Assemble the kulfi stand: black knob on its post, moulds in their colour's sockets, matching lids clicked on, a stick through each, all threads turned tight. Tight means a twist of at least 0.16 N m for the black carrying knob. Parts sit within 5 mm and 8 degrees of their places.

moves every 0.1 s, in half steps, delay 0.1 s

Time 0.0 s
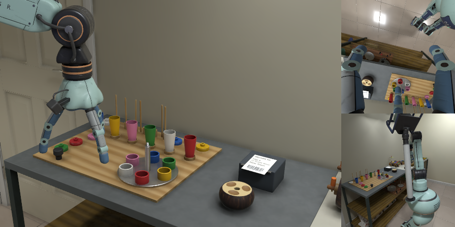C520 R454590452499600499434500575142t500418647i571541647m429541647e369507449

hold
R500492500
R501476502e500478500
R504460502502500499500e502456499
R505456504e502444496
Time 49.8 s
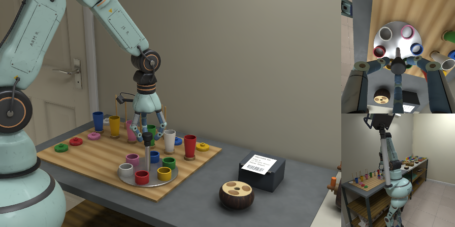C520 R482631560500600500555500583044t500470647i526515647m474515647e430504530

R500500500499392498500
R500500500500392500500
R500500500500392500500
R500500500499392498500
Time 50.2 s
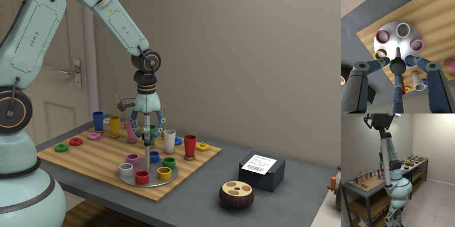C520 R482631560500600500487500599044t500470647i526515647m474515647e430504530

R500500500499390498500
R500500500499392498500
R500500500499394498500
R500500500500392500500
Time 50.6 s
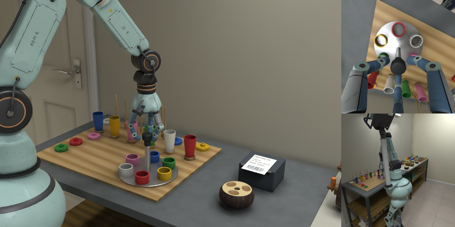C520 R482631560500600500413500549044t500470647i526515647m474515647e430504530

R500500500500392500500
R500500500500398500500t500506500i494497500m506496500
R500500500499432498500t500503499i498499499m503498499
R500500500499468498500t500507498i491495497m509495497
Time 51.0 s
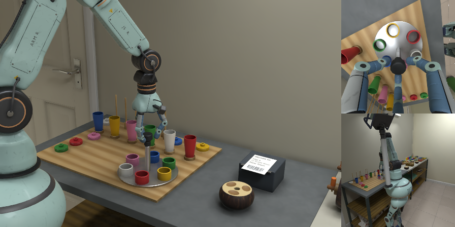C520 R482631560500600500401500486039t500473647i524514647m476514647e430504530

R500500500500490500500t500505500i495498500m505497500
Rt500503501i497499501m499501501
Rt500501499i498499499m503498498
Rt500506497i491494495m512493494
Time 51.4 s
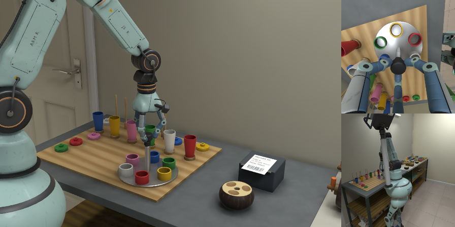C520 R482631560500600500402500478032t500477647i520512647m479512647e430504530

R500504500t500512494i484490491m519489490
R500506500t500513494i484490491
Ri484491492
Rt500512495
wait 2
R500504500500544500500
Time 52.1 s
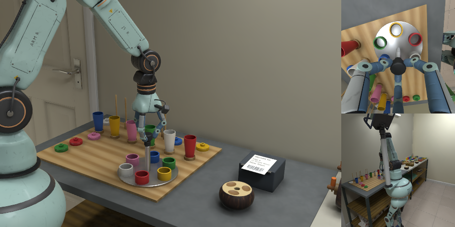C520 R482632560500600500402500478029t500478645i519511645m480511645e430504530

R500504500500590500500
R500504500501606502500
R500504500501610502500
R500504500501610502500
